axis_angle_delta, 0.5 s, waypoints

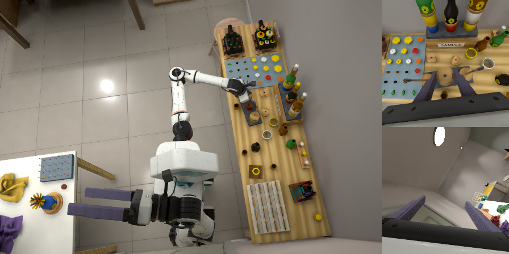R -106 -147 1023, -97 8 24, -20 36 -91, 128. L 423 508 150, 44 11 -89, 24 -97 0, 57. Base. Camera 224 -209 1694, -10 33 -94, 99 0 -10

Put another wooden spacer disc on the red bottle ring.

right position: 0.1 0.0 0.0; rotation: -0.58 -0.22 -0.78 0.6
left position: 0.0 0.0 -6.4; rotation: -0.69 -0.45 -0.57 0.9; gripper: 4.7
base: 0.0 0.0 0.0
